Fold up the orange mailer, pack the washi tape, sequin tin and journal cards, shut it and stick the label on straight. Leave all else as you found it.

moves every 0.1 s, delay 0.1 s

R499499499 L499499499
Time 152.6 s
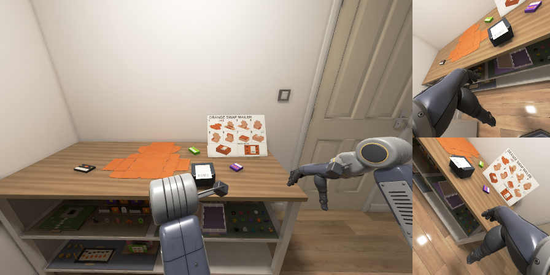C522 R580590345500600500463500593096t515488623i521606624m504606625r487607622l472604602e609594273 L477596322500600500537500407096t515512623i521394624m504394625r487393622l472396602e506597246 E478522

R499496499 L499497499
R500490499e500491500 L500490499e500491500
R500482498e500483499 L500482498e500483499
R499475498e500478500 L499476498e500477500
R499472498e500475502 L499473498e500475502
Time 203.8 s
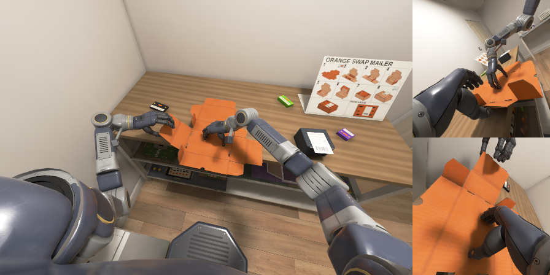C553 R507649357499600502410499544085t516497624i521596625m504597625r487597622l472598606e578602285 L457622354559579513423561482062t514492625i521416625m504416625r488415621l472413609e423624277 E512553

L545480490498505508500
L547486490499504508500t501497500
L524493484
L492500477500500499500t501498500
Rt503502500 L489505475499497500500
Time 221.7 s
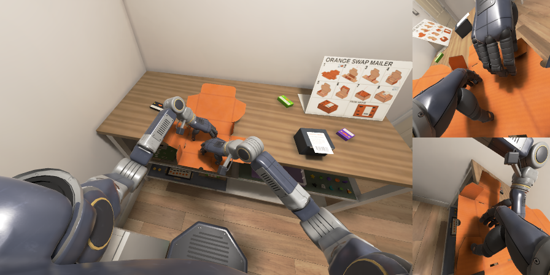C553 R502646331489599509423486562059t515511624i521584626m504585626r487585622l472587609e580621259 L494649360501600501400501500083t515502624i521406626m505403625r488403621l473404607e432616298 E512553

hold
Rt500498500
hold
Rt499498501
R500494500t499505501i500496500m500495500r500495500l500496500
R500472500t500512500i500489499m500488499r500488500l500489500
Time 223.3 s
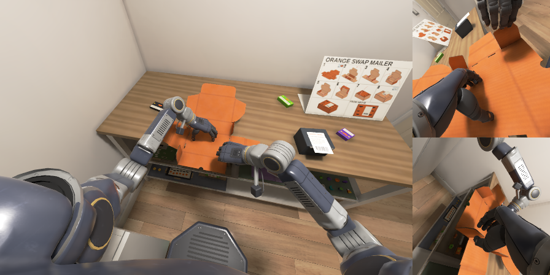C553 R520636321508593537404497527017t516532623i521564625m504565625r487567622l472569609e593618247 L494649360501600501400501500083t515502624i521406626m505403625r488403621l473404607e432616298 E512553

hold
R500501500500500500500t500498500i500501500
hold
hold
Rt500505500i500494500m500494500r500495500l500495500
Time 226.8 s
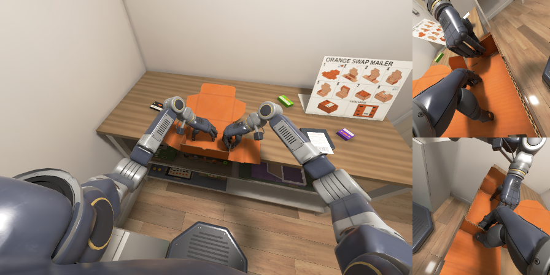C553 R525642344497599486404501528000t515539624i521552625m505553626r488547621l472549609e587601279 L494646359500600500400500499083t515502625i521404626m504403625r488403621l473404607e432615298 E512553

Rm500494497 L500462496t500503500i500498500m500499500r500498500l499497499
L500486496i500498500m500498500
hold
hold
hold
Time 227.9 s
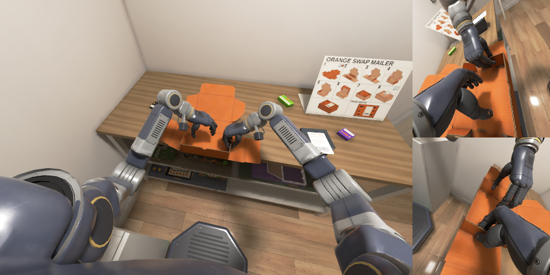C553 R525642344497599486404501528000t515539624i520552625m504552626r488547621l472549609e588601279 L494631352500600500405500468065t515493625i521413626m504414626r488415621l473410609e431620291 E512553

L502487483499472500500t500490500i500511500m500512500r500512500l500511500
L504494483498473501500t500491500i500512500m500512500r500512500l500510499
L505501484498473501500t500490500i500512500m500506500r500505500l500510500
L506504485498473502500t500490500i500506500m500506500r500505500l500504500
L505505485497473502500t500499499i500503499m500502499l500504500
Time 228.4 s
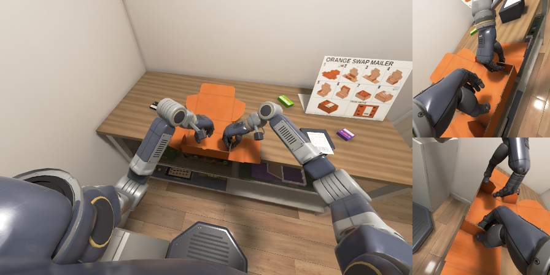C553 R525642344497599486404501528000t515539624i521552625m504552626r488547621l472549609e587601279 L495627343499600498434498425033t515478625i521431626m504430626r488431621l473429609e436625284 E512553

L505505485498473502500t501494498i500506499m500505499
L505506485498474501500t500497500i500503500m500501500
L504511488498479501500t501491499i500504500m500502500
L502518492499485501500t501487497i500506498m500502499
L501525496499492501500t500501500i500498500m499500500
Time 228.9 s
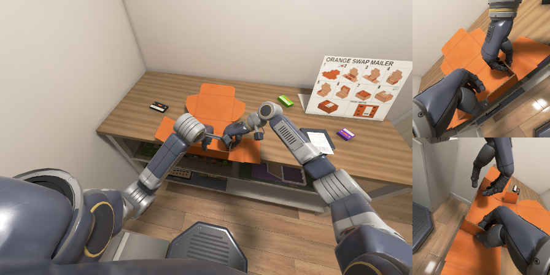C553 R525642344497599486404501528000t515539624i521552625m504552626r488547621l472549609e587601279 L498632336499600494474494404019t516470624i521437625m504434625r488433621l473431609e441628279 E512553

Rm501492495 L500527498m500499501
L500518499t499508502
R501503499 L500506499m500499500
hold
hold
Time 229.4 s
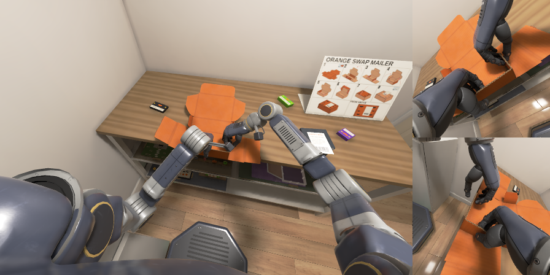C553 R525642344497599486404501528000t515539624i521552625m504552625r488547621l472549609e587601279 L498641335498600493478493403024t515473624i521434625m504434625r488433621l473431609e441630273 E512553

hold
Lt500496500i500504500m500504500r500504500l500504500
Lt500495500i500505500m500505500l500505500
Li500505500r500504500l500505500
Lt500496500i500505500m500505500r500504500l500505500
Lt500496500i500505500m500505500r500504500l500505500
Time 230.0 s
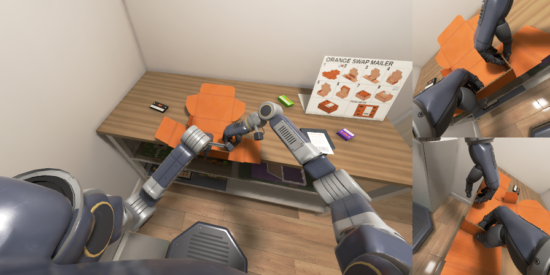C553 R525642344497599486404501528000t515539624i521552625m504552625r488547621l472549609e587601279 L498640335498600493478493403013t515468624i521440625m504439625r488438621l472437609e441630273 E512553

Li500505500m500505500r500505500l500505500
Lt500496500i500501500m500505500r500505500l500505500
Lt500496500m500505500r500505500l500505500
Lt500496500m500499500r500505500l500505500
Lt500496500m500499499r500505500
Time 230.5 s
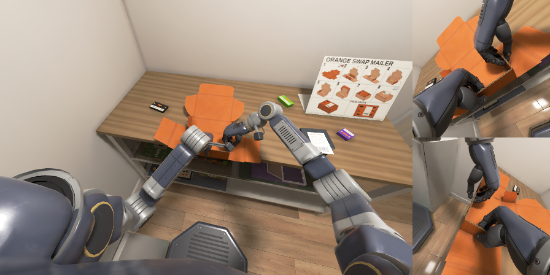C553 R525642344497599486404501528000t515539624i521552625m504552625r488547621l472549609e587601279 L498640335498600493478493403004t515462624i521442626m504444626r488446622l472445609e441630273 E512553

Lt500496500i500499500r500501500
Ri499494498m501491495 Li500501500m500501500
Lt501490496i500507498m500504499r500503499
Lt502479490i499513495m501506497r500504498
Lt503472485i499516493m501508496r501505498
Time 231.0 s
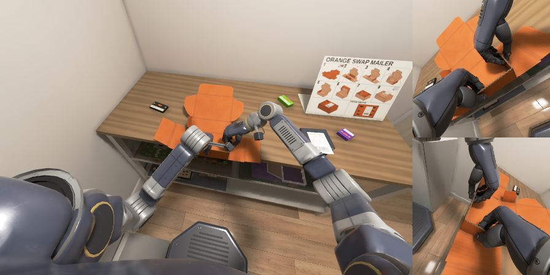C553 R525642344497599486404501528000t515539624i521552625m504552625r488547621l472549609e587601279 L498641335498600493478493403000t516458624i521445625m504445625r487446622l472447609e441630273 E512553

Li499514494r501505498
Li499514494
Rt500507498i500497499m500495498
R501501499t501500500i500499500m500499500
R501494499t500499500i500502500m500501500r500502500l500502500 Lt503474487
R502484498t500497500i500503500m500503500r500503500l500503500
R502476498t500497500i500504500m500504500r500505500l500505500
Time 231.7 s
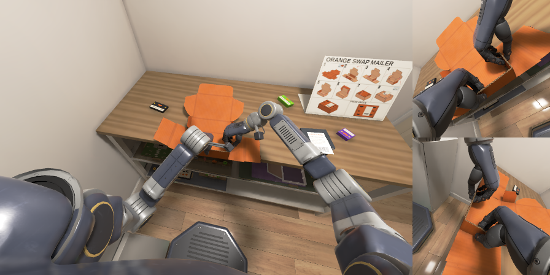C553 R525640344497599486404501528002t515537624i521553625m504553626r488548621l472550609e588600279 L498640335498600493478493403000t516458623i521445625m504445624r488447622l472447609e441630272 E512553

R502472498t500492500i500509500m500510500r500510500l500512500
R509475506497506500500t500485500i500517500m500514499r500519501l500518500 L500501502
R522481519492516501500t500478500i500522500m500523499r500528501l499523501e506484508 L501501507
R531486528488523502500t500474500i500526500m500525500r500530501l500528500e505482509 L502500510
R535487530487526503500t500473500i500527500m500527500r500530500l498528496e503482510 L502500511e497495513
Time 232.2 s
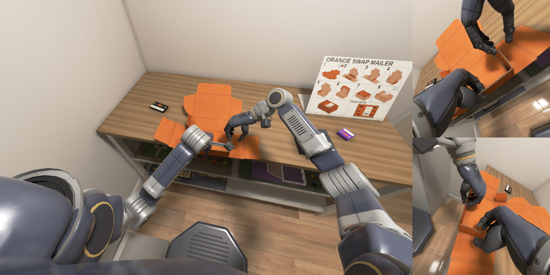C553 R532628349493598479410503543042t515518624i521575625m504575625r488574622l471574610e591593283 L498640338498600493478493403000t516458624i521445625m504446624r488448621l472447609e441629275 E512553

R534487529487526503500t500476499i500524500m500526500r500526500l500523493 L502500511e497495513
R534487529487526502500t500479495i500524495m500524497r500524496l501518491 L501500511
R527490524488525504500t500486495m500516497r500516496 L502500511
R517496516489524509500t500492496i500507496m500508497 L502500511
R508501509491523514500t502496499i500506497l500504497 L502502508
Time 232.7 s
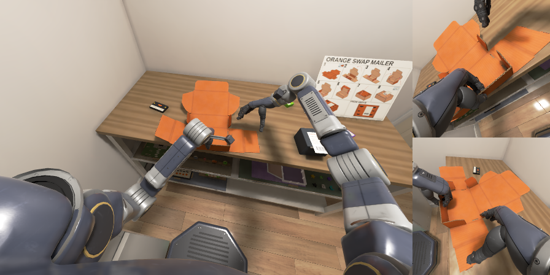C553 R548622363471589464439512578096t515484621i521608623m504611623r488612619l472607601e591586287 L500641344498600493478493403000t516458624i521445625m504446624r488449621l472447609e440627281 E512553

R503503506492522516500t500498500i500506497l500503498 L501504504
R501503505493522516500 L500506501
R500503506493522516500 L500509500500500500500
R500503508492523517500e503518485 L499510500
R500503509492523517500
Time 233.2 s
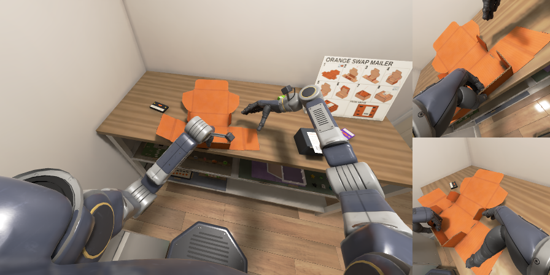C553 R548622368433569472473512596096t515481620i521609623m504612622r488613619l472610598e592596280 L500641347499600494478494403000t516459624i521446624m504447623r488450621l472447609e441627282 E512553

R501502510492522517500
R502501510492522517500
R502501511492523516500
R502502511492523516500
R503501511492522517500
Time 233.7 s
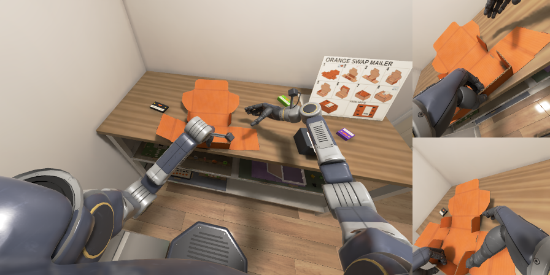C553 R548622375409541499510524597096t515481620i521610623m504612622r488613619l472610598e590607271 L500641347499600494478494403000t516459624i521446624m504447623r488450621l472447609e440627282 E512553

R504501512492522517500
R505501512493523517500e494514486
R505501513493523517500
R504502513489520516500
R501503514482516514500
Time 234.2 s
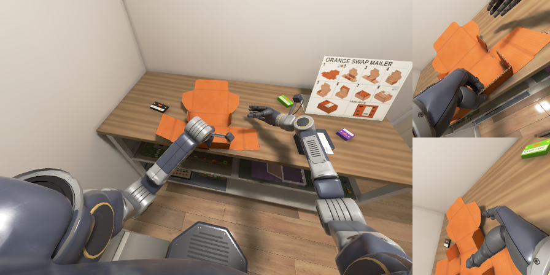C553 R551622383407513535537545581096t515481620i521610623m504612622r488613619l472610598e587614265 L500641347499600494478494403000t516459624i521446624m504447623r488450621l472447609e440627282 E512553

R500504516478513513500
R501505517477511513500
R502507517476511513500
R503508517476511513500
R500513519476510514500e495476529
